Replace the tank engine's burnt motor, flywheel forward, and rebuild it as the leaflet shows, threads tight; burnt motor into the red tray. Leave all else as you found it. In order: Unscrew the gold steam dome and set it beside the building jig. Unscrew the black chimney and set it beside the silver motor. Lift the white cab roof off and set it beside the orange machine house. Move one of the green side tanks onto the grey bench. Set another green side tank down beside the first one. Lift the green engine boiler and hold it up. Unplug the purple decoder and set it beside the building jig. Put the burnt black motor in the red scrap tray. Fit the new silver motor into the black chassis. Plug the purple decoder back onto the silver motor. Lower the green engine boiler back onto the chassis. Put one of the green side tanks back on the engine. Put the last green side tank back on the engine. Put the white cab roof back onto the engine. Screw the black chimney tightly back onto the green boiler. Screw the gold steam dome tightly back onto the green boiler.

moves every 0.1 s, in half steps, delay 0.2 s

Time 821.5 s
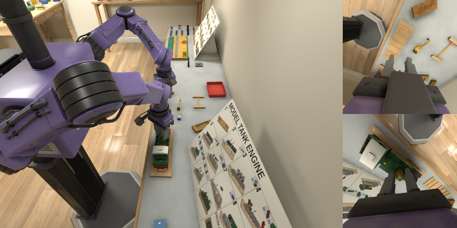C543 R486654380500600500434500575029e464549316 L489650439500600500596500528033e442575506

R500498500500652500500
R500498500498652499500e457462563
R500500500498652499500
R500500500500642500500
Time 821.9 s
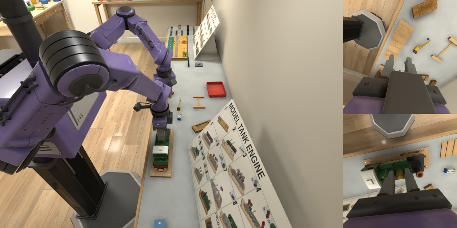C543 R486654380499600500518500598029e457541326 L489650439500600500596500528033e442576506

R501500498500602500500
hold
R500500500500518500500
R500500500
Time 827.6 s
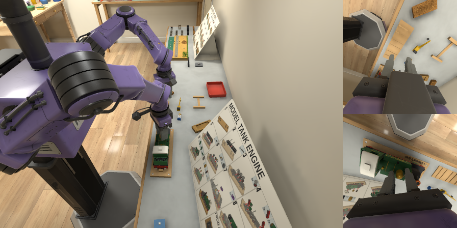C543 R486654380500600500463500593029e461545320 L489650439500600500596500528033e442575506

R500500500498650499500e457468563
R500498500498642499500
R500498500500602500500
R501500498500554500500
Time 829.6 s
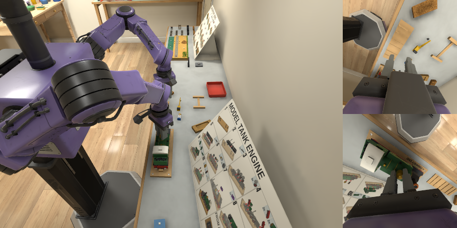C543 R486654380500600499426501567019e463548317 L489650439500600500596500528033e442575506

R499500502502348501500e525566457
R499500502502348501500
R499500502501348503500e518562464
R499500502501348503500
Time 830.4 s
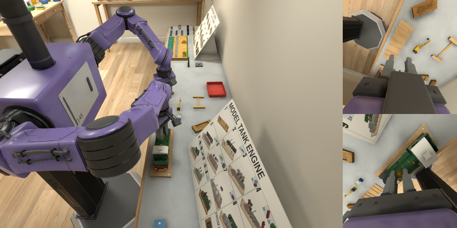C543 R486654380500600499450499413019e471568303 L489650439500600500596500528033e442576506

R499500502502348501500e505558480
R499500502502348501500
R499500502502348501500e502554485
R499500502502356501500
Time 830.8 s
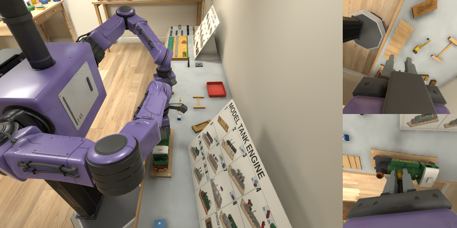C543 R486654380500600499547499412019e472580299 L489650439500600500596500528033e442575506

R499500502502398501500
R500500500502446501500
hold
hold
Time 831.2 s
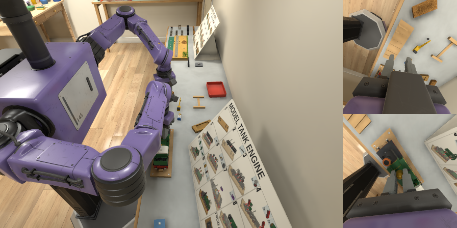C543 R486654380500600500591500459019e472586298 L489650439500600500596500528033e442575506

hold
hold
R500500500500538500515e500494500
R500500500500576500510 Le499506502
R500500500500616500500
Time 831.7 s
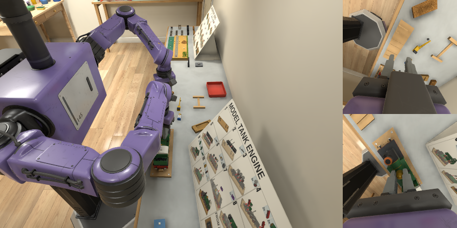C543 R486654380500600500592500460019e472586298 L489650439500600500596500528033e442575506

R498500499500636500500e499456511
R497498501500648500500
R498498499500650500500e497452514
R500498500500652500500
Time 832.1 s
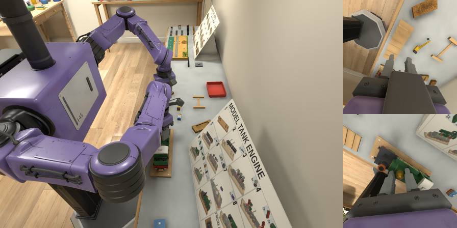C543 R486654380500600500557500418029e472581299 L489650439500600500596500528033e442576506

R500500500500652500500e494448519
R500500500500652500500
R500500500500652500500e490446526
R500498500500652500500
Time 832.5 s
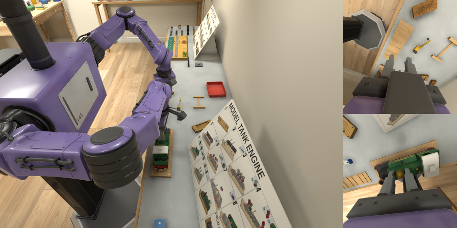C543 R486654380500600500472500404029e471572302 L489650439500600500596500528033e442576506

R500498500500652500500e486446529
R500498500499652502500
R500500500499652502500e482446536
R500500500500652500500
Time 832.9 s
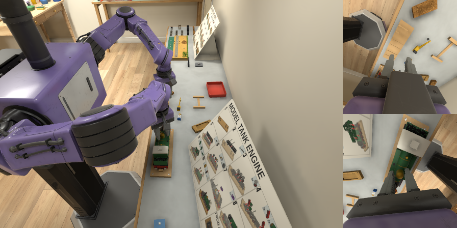C543 R486654380500600500404500473029e468560307 L489650439500600500596500528033e442576506

R500500500498652499500e473444542
R500498500498652499500
R500498500500652500500e469448551
R501498498500652500500
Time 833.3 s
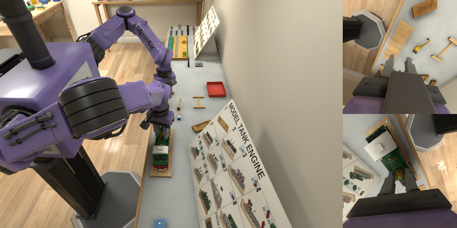C543 R486654380500600500413500549029e465552313 L489650439500600500596500528033e442576506

R501500498500652500500e463454557
R501500498500652500500
R500500500500652500500e458464561
R500498500498652499500
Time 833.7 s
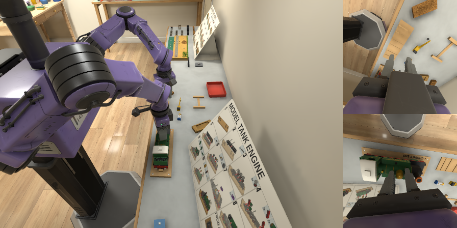C543 R486654380500600500484500599029e460543322 L489650439500600500596500528033e442576506

R500498500498644499500
R500498500500602500500e470484540
R500500500
R500500500500516500500
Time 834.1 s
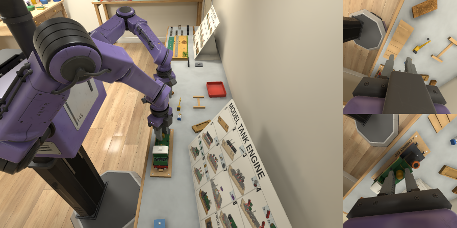C543 R486653380499600499567501574029e452537334 L489650439500600500596500528033e442576506

R501500498
hold
hold
R498500499500462500471
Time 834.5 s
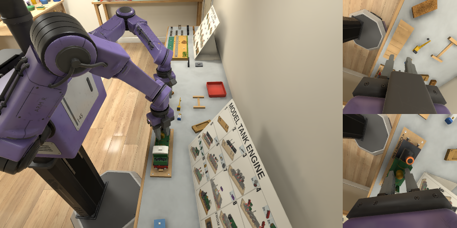C543 R486653380499600499582501557029e450537336 L489650439500600500596500528033e442576506

R498500499502422501500
R498500499502384501500e538520446
R500500500502364501500
R500500500502354501500e548538433
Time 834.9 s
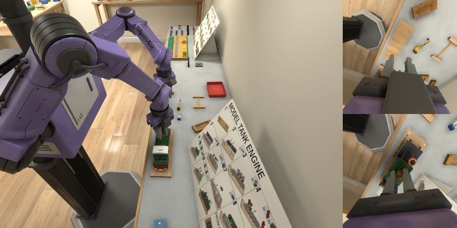C543 R485653380500600499565501576019e453538332 L489650439500600500596500528033e442576506

R502500501502350501500
R502500501502348501500e542550434
R502500501502348501500
R501500503502348501500e536556440
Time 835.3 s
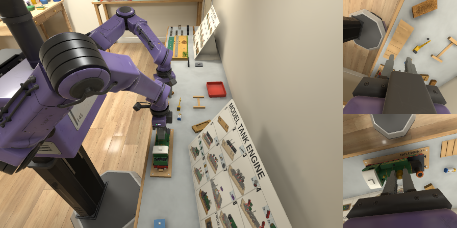C543 R485653380500600499496501600019e459542324 L489650439500600500596500528033e442576506

R501500503502348501500
R501500503502348501500e531562449
R501500503502348501500
R501500503502350501500e525564457
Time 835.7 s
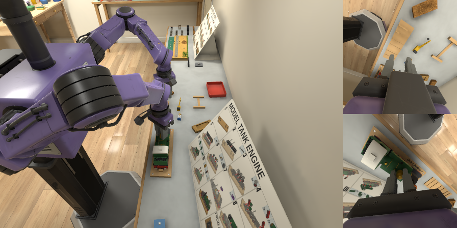C543 R486653379500600499419500559019e465551314 L489650439500600500596500528033e442576506

R499500502502350501500
R499500502502348501500e518562464
R498500503501348503500
R498500503501348503500e513562473
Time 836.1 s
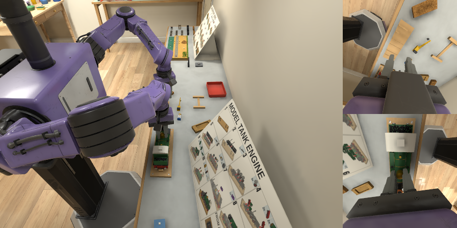C543 R486653379500600499403500474019e469561307 L489650439500600500596500528033e442576506

R498500503501348503500
R497500501501348503500e508560477
R497500501502348501500
R497500501502348501500e505558480
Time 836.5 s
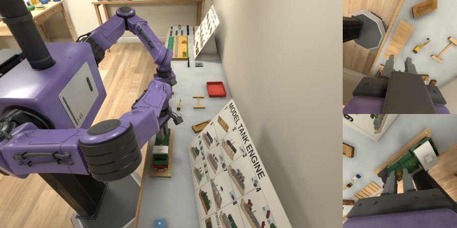C543 R486653380500600499460499408019e471571302 L489650439500600500596500528033e442576506

R497500501502348501500
R497500501501348503500e502556488
R497500501501356503500
R498500499501398503500
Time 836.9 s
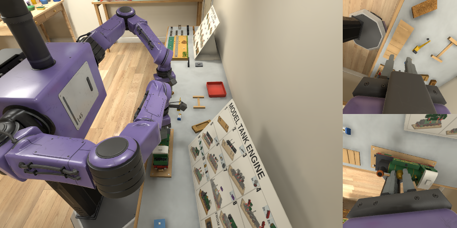C543 R486653380500600499547499411019e472580299 L489650439500600500596500528033e442576506

R498500499502446501500
hold
hold
hold
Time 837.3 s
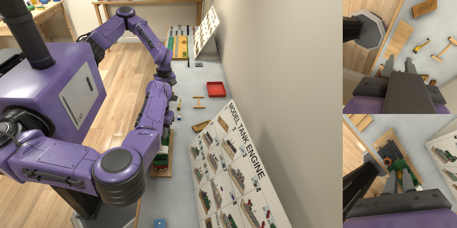C543 R486653380500600500591500459019e472586298 L489650439500600500596500528033e442576506

R498502499500536500515e500494500
R498502499500576500510
R500500500500616500500e500466504
R500498500500636500500
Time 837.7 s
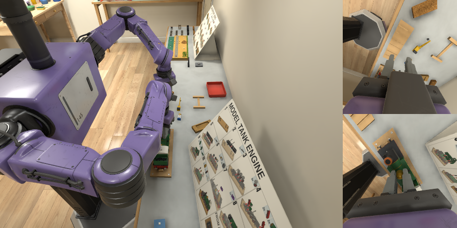C543 R486653380500600500590500456030e472586298 L489650439500600500596500528033e442576506

R500498500500648500500e498452512
R500500500499652502500
R500500500499652502500e495448518
R500498500500652500500e494446519
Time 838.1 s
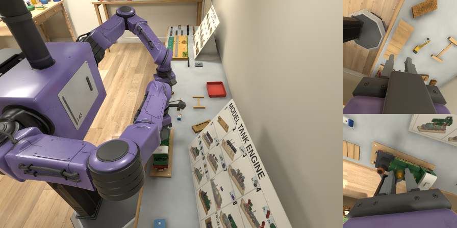C543 R486653380500600500538500407029e472579299 L489650439500600500596500528033e442576506

R500498500498652499500
R500498500498652499500e491446525
R500500500498652499500
R500500500500652500500e485446526
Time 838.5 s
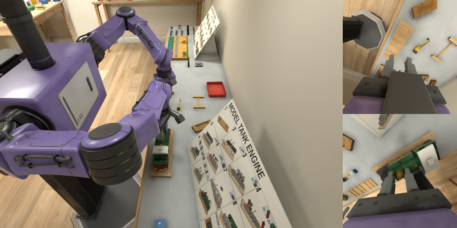C543 R486653380500600500451500413029e471570302 L489650439500600500596500528033e442576506

R500500500500652500500
R500498500500652500500e481444533
R500498500500652500500
R500498500500652500500e474446541
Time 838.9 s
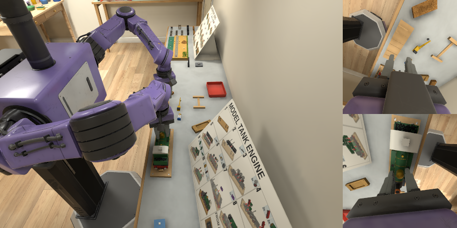C543 R486654380500600500401500484029e469560307 L489650439500600500596500528033e442576506

R500500500500652500500
R500500500498652499500e469448551
R500500500498652499500
R501498498500652500500
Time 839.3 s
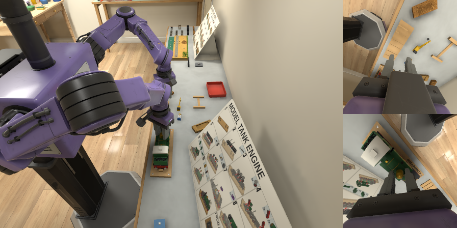C543 R486653380500600500426500567029e464551314 L489650439500600500596500528033e442576506

R501498498500652500500e460456558
R501498498500652500500
R498500499500650500500
R500500500498642499500e458472561
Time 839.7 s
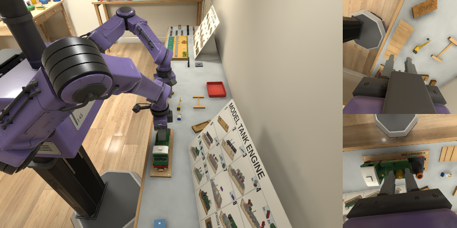C543 R486653380500600500507500600029e458542325 L489650439500600500596500528033e442576506

R500500500498602499500
R500500500500554500500
hold
hold
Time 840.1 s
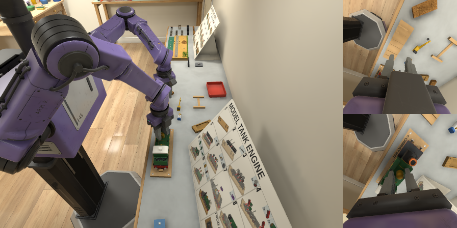C543 R485653380499600499578501563029e451537335 L489650439500600500596500528033e442576506

hold
hold
R500500500500462500471
R500500500500422500500
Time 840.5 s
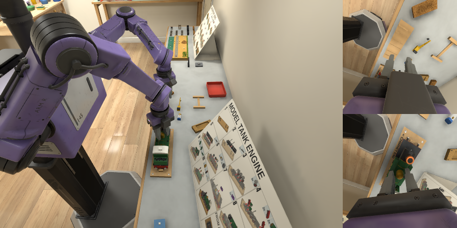C543 R486653380499600500582501557029e451537335 L489650439500600500596500528033e442576506

R500500500500384500500e536522449
R500500500502364501500
R500500500502354501500
R500500500502350501500e542544434
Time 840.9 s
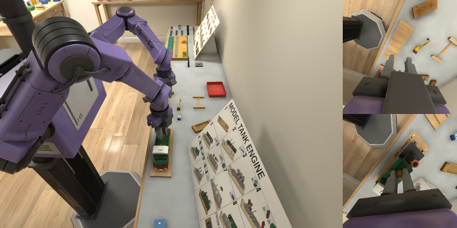C543 R485653380500600499557501582019e453538331 L489650439500600500596500528033e442576506

R502500501502348501500
R502500501502348501500e540554438
R502500501502348501500
R501500503502348501500e533560445
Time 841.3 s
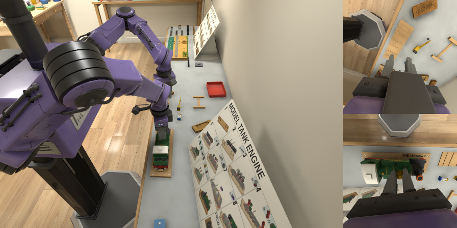C543 R485653380500600499474501597019e460545321 L489650439500600500596500528033e442576506

R501500503502348501500
R501500503502348501500e527564453
R501500503502348501500
R499500502502348501500e520562461
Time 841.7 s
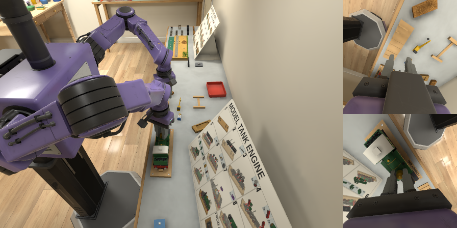C543 R486653379500600499408500540019e466554311 L489650439500600500596500528033e442576506

R499500502502348501500
R499500502502348501500e515562469
R499500502501348503500
R499500502501348503500e510558478
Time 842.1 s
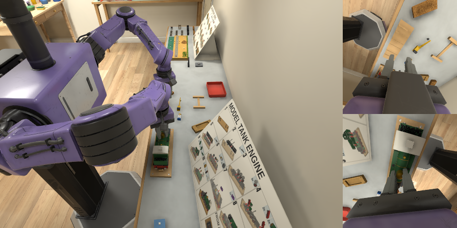C543 R486653380500600499412500453019e470564305 L489650439500600500596500528033e442576506

R499500502501348503500e507556479
R497500501502348501500e506558478
R497500501502348501500
R497498501502348501500e503554483
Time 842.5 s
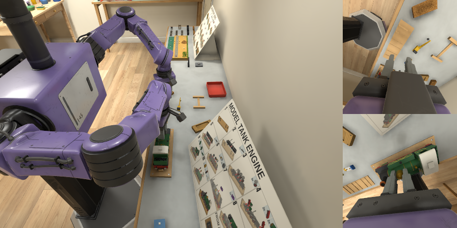C543 R486653380500600499482499402019e471574301 L489650439500600500596500528033e442576506

R497496501502348501500
R500494500502358501500e500550491
R500496500500398500500
R500498500500446500500
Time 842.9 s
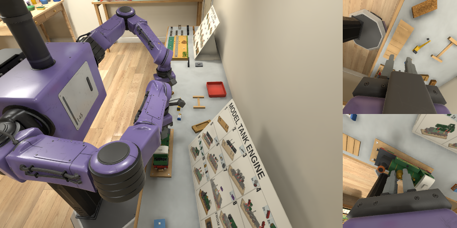C543 R486653380500600500565500424019e472583298 L489650439500600500596500528033e442576506

hold
hold
hold
R499474495
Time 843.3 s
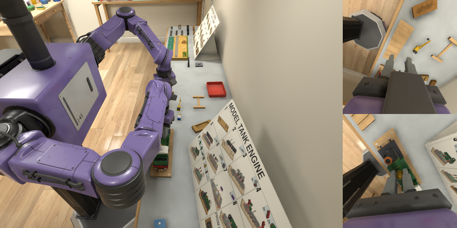C543 R486652380500600500592500460019e472587298 L489650439500600500596500528033e442576506

R497452485500504500500 L499500497
R498444451500512500500e481464452 L498494480
R495458412499522502500e467474421 L497488457
R495482380499528502500e450488393 L496478422
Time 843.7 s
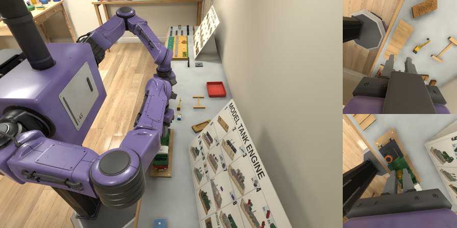C543 R486649379500600500592500460019e472585297 L489650439500600500596500528033e442576506

R493500363499534502500e436498383 L496472394
R493514358500534500500e422504382 L495466375
R492520360498534499500e413512386 L494466365
R491532366497532501500e411520401 L493466363
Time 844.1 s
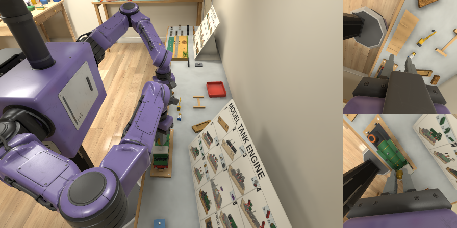C543 R485644362500600500585500447019e464582281 L488647428500600500596500528033e451569500

R492548380497530501500 L493470363
R494574414499522502500 L492492376
R496596450499514502500 L495518396
R498606478 L498548435
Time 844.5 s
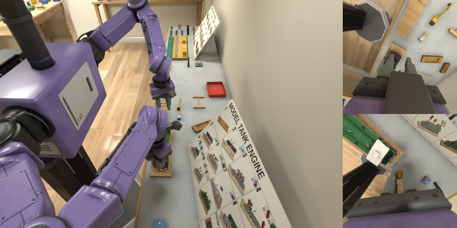C543 R484649340500600500573500432019e450585263 L487642406500600501596500528033e465559481

R499604493e501548503 L501564470
R498584499e503542506 L499562493
R497562501e501536505 L500550500
R497536501e501520503 L498530499
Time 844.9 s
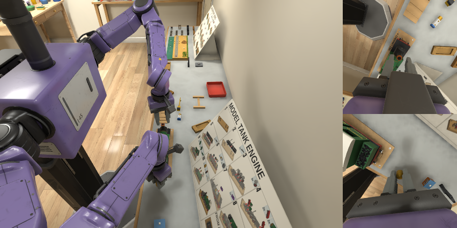C543 R483666333499600500569501428019e446592261 L487647392500600501596500528033e473559468

hold
hold
hold
hold
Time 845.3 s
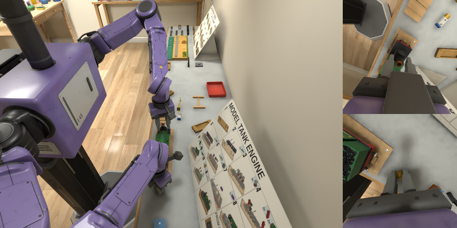C543 R483674333499600500569500428019e446596261 L487654392500600500596500528033e475562466

hold
hold
R500500500500500500517 L500498500500500500467
hold
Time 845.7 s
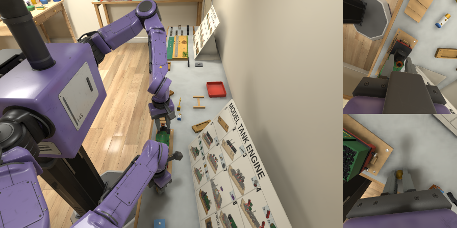C543 R483674333499600500569500428019e446596261 L486654392500600500596500528033e475562466

hold
hold
R500488500 L500500500500480500500
R500466500 L500500500500444500500e498486492
R502442501 L500500500500404500500
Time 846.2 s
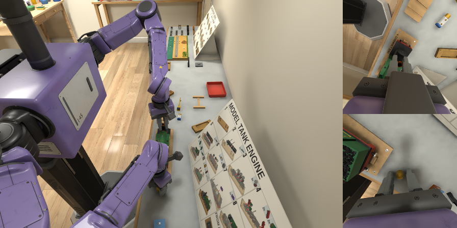C543 R483674333499600500569500428036e446596261 L486654392500600500596500528016e475562466

R502424501 L500500500502374501500
R500420500 L500500500502358501500e487450467
R500426500 L500500500502350501500
R500446500 L500498500501348498500
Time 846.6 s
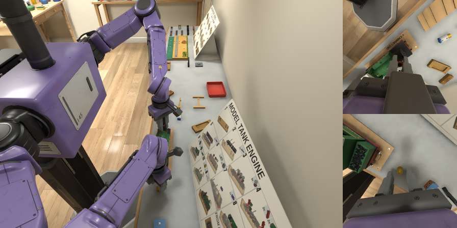C543 R483666333499600500569500428036e446592260 L486654392500600500574500567016e474558464

R500470500 L500498500501348498500e477444455
L500498500502348501500
R500498500500500500500 L500498500502348501500
L500498500502348501500
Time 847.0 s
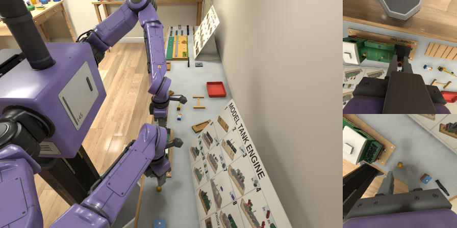C543 R483656333500600500569500428036e445587260 L486654392500600500495500600016e471548457

L503498499503348499500
R500500500 L503498499502348501500e462454433
L503498499502348501500
L503498499500348500500
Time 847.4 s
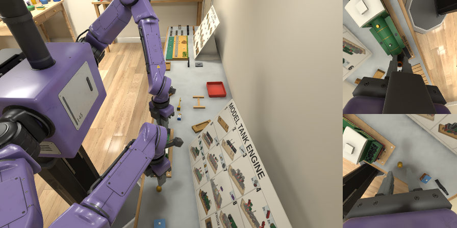C543 R483656333500600500569500428036e445587260 L486654392500600500419500559016e466539447

L503498499501348498500
L503498499501348498500
L502498501501348498500
L502498501500348500500
